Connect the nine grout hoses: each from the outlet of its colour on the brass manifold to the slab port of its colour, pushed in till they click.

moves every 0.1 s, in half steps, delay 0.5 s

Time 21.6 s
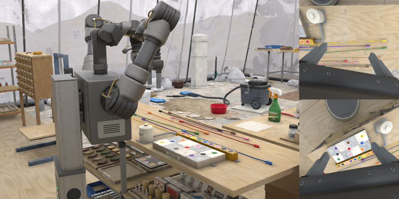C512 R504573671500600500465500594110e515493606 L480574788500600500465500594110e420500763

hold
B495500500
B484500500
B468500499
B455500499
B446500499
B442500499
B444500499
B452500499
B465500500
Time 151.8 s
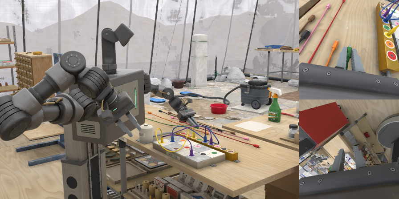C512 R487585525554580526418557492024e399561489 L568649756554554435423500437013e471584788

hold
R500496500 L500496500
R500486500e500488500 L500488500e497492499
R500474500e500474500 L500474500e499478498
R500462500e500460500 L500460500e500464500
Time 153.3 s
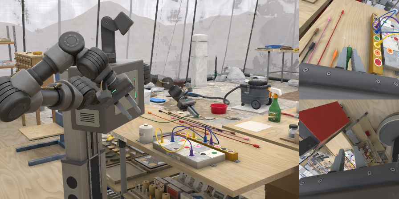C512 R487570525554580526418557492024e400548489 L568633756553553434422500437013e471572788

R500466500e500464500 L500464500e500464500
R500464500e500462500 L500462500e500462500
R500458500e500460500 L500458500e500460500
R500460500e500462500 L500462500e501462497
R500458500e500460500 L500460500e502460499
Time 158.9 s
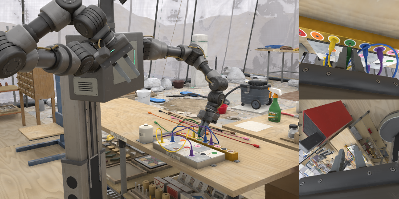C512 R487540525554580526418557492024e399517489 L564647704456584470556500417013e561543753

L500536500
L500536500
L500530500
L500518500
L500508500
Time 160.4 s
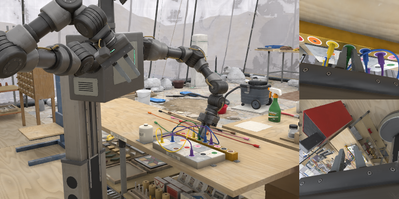C512 R487540525554580526418557492024e399517489 L564651704455584470556500417013e561546752

L534428524e494454516
L543396529502498499500
L535384531503496497500
L508396544511488491500
L478420564520478487500
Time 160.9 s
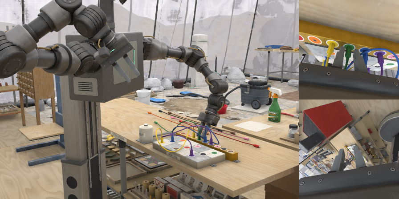C512 R487540525554580526418557492024e399517489 L565650704455584470556500417024e561545752

L454454585527470482500
L446480597528468479500
L444496603528466479500
L447500599529464481500
L448502596529464481500
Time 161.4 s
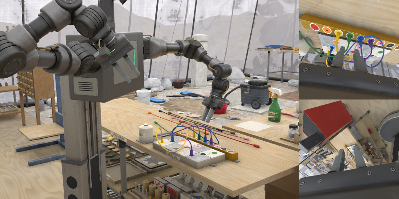C512 R487541525554580526418557492024e399517489 L571626712461588471560501420024e552532765

L447502595530464483500
Re498500501 L445502595530462485500e411484532
Re500500500 L443502596534462488500e429464522
Re500500500 L444500598535462491500e449450513
L447498595536462493500e467448505
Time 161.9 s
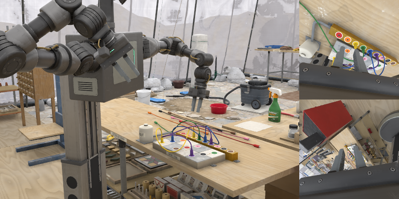C512 R487540525554580526418557492024e399517489 L559622736483597485581505442024e525532782

L446498593538462497500e487448499
L444498592539464499500e500454496
L444498592540466502500e513466494
L446498591540466502500
L445506589543468503500
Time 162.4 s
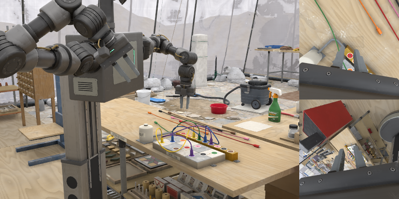C512 R486540525554580526418557492024e399517489 L547622757495600506595506468024e509527787

L446514586545468504500
L448530581546470506500
L452542575546472506500
L457558567546474506500
L462572558546476506500
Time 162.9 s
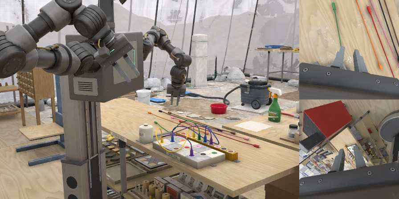C512 R487540525554580526418557492024e399517489 L533621781489592538599510504024e510517787

L465582550546478506500
L471586543544482505500
L474584535529488503500
L480576528
L486548517
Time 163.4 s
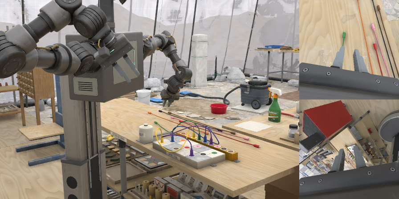C512 R487540525554580526418557492024e399517489 L521631800473571565595507531024e528532781

hold
hold
hold
hold
L485506522500504500500
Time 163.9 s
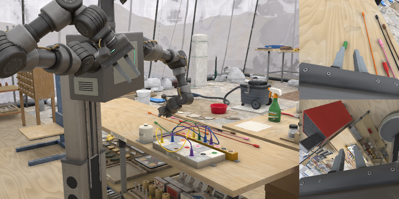C512 R487540525554580526418557492024e399517489 L515650810464553577591500542024e539555770

L471514543500506500500
L460530559500508500500
L463544555500508500500
L476544534
L490534513
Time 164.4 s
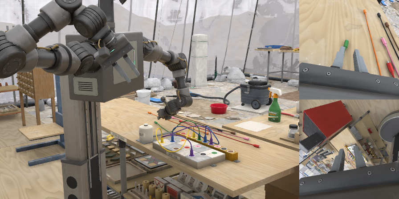C512 R487540525554580526418557492024e399517489 L515651810464553577591500542024e539555770

L500520500
L499510498
Le507502495
hold
hold
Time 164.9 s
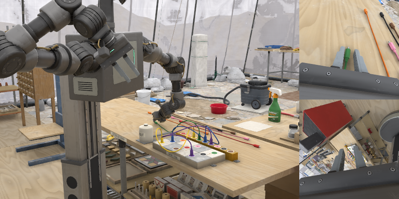C512 R486540525554580526418557492024e399517489 L507658821468552579593500537024e536560770

L500500500500500500476
hold
hold
L500500500
L500496500
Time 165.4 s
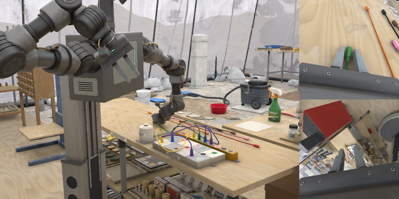C512 R487540525554580526418557492024e399517489 L507661821468553579593500537024e537563769

L500482500
L500464500
L500442500
L500430500
L498448501
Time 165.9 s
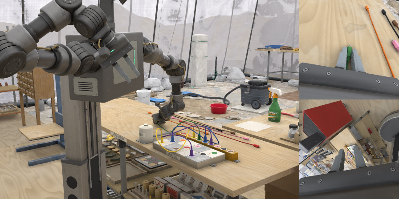C512 R487540525554580526418557492024e399517489 L507661821468553579593500537013e537563769

L500478500
hold
hold
hold
hold
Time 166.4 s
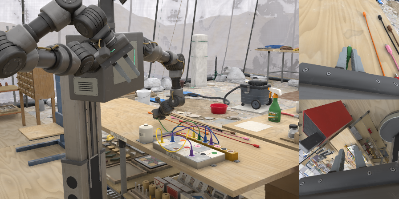C512 R487540525554580526418557492024e399517489 L507651821468553579593500537013e535553773

L510470474493500499500
L523438447488500498500
L534414422481502497500
L536410412474502496500
L539412405470502496500
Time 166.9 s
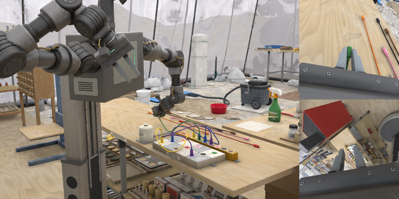C512 R487540525554580526418557492024e399517489 L507649821468553579593500537013e535551774

L541420402470502496500
Re498500501 L544440400470502496500e482444508
Re498500501 L544458400470502496500e505452496
L547474393468504496500e518462490
L553488379465504493500e519480489
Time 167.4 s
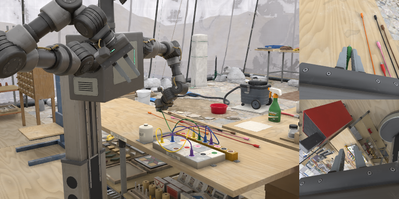C512 R487540525554580526418557492024e399517489 L513633806470564571593503536013e527531781

L556498371462504492500e525490487
L554504368462504492500e528500488
L553506370462504492500e528504488
L554506368459504491500e523514488
L554504368459506491500e518524492
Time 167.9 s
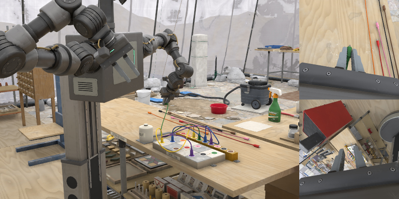C512 R487540525554580526418557492024e399517489 L524621781475581553594509532013e526521781

L556504367459506491500
L555502370461504491500
L557502369460504489500
L555502370460506489500
L555500370460506489500e522566480
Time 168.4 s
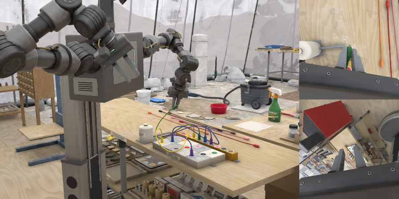C512 R487540525554580526418557492024e399517489 L536622750482595526596511525013e533524778

L555500370462504488500e529560472
L555498370465504489500e538550466
L555498370465504489500e540548461
L557496369467504488500
L557498369468504487500
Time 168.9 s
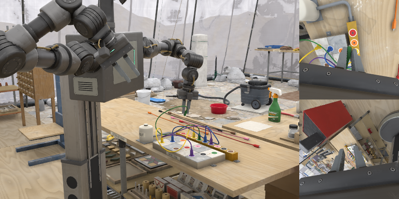C512 R487540525554580526418557492024e399517489 L548622722489599498598511518013e535537777

L555498370469504489500
L554510372471504488500
L552528378474502490500
L542560401481502491500
L529592431489500496500
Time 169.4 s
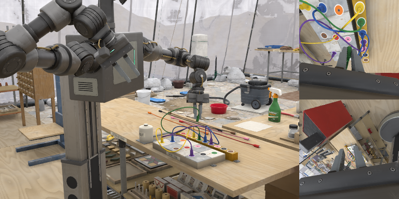C512 R487540525554580526418557492024e399517489 L563622687498594467599506511013e546554765

L514604466
L504596489
L499568503
L498536505
hold
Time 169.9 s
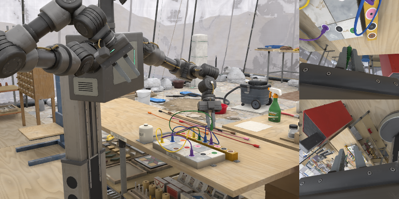C512 R487540525554580526418557492024e399517489 L574629659503585448600500507013e551573750

hold
hold
hold
hold
L498510501
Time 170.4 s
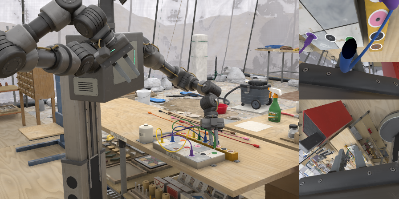C512 R487540525554580526418557492024e399517489 L575645656504585448600500507013e547580748

L498518501
L498520501
L500514500
L500514500
L500516500
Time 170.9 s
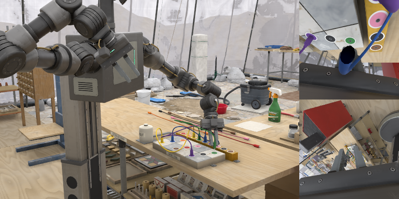C512 R487540525554580526418557492024e399517489 L576646656504585448600500507013e547581748

L500522500
L499528503
L499534503
L499540503
hold
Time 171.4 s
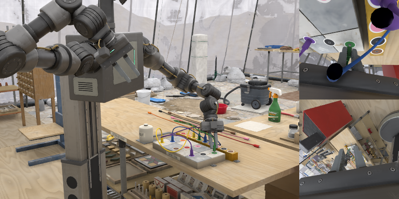C512 R487540525554580526418557492024e399517489 L575649656504585448600500508013e547582747

hold
L498526501
L498512501
L498504501
L498498501
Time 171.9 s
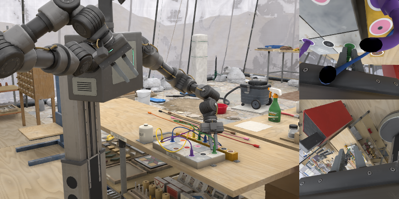C512 R485540525554580526419558492024e399517489 L575651656505584446600499508013e545583748

hold
hold
hold
L498498501500500500512
hold
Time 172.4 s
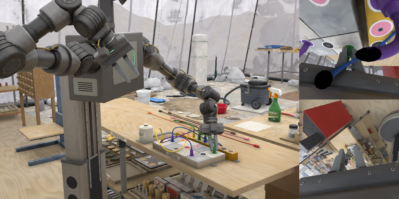C512 R487541525554580526418557492024e399517489 L575652656504585447600500508013e545583747

hold
hold
L502494504
L500464520
L498428540
L495396550499502498500
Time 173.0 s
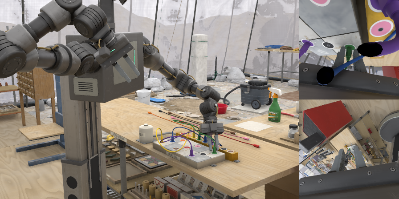C512 R487540525554580526418557492024e399517489 L575651656504585447600500508025e545583747

L495384550500506496500
L497394549500518485500
L501416552500530474500
L501446563498540466500
L499468574498542464500
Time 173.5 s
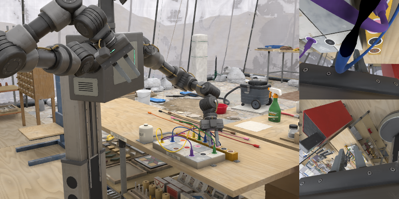C512 R487540525554580526418557492024e399517489 L575643661504585447600500508025e546575754

L498486581499542463500
L498494581500540461500
L500498576500540461500
L500500572500540461500
L502500571502538460500
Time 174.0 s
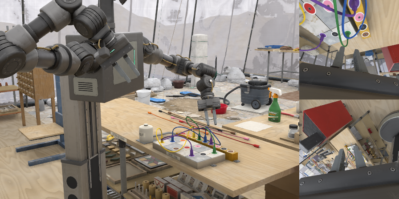C512 R487540525554580526418557492024e399517489 L575623672508584446598484491025e544559765

L502498571504538459500
L500498570503538457500
L501498569503538457500
L501498567506538458500
L501498567508538457500
